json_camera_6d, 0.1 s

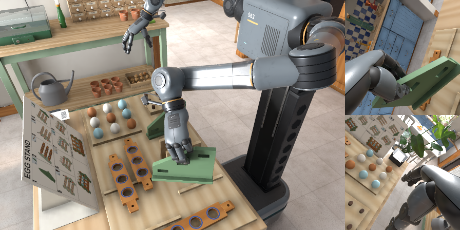R -159 -318 1219, 2 77 63, -89 30 -34, 96, tips 17 -13 122, 29 106 123, 6 107 125, -18 107 121. L 32 116 750, 37 73 57, 9 -64 77, 8, tips 17 -37 123, 25 -61 125, 6 -61 124, -13 -42 57. Base. Camera 812, -2 -77 -63
{"right": {"position": [-0.159, -0.318, 1.219], "rotation": [0.455, 0.557, -0.695, -0.890, 0.304, -0.339], "gripper": 0.096, "thumb": [0.017, -0.013, 0.122], "index": [0.029, 0.106, 0.123], "middle": [0.006, 0.107, 0.125], "ring": [-0.018, 0.107, 0.121]}, "left": {"position": [0.032, 0.116, 0.750], "rotation": [-0.926, 0.231, 0.298, 0.087, -0.638, 0.765], "gripper": 0.008, "thumb": [0.017, -0.037, 0.123], "index": [0.025, -0.061, 0.125], "middle": [0.006, -0.061, 0.124], "ring": [-0.013, -0.042, 0.057]}, "base": [0.000, 0.000, 0.000]}

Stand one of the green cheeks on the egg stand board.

{"right": {"position": [-0.159, -0.318, 1.219], "rotation": [0.455, 0.558, -0.695, -0.890, 0.303, -0.340], "gripper": 0.096, "thumb": [0.017, -0.013, 0.122], "index": [0.029, 0.106, 0.124], "middle": [0.006, 0.107, 0.125], "ring": [-0.018, 0.107, 0.121]}, "left": {"position": [0.035, 0.105, 0.750], "rotation": [-0.899, 0.134, 0.416, 0.250, -0.623, 0.741], "gripper": 0.000, "thumb": [0.022, -0.070, 0.106], "index": [0.023, -0.042, 0.117], "middle": [0.006, -0.044, 0.116], "ring": [-0.013, -0.041, 0.057]}, "base": [0.000, 0.000, 0.000]}
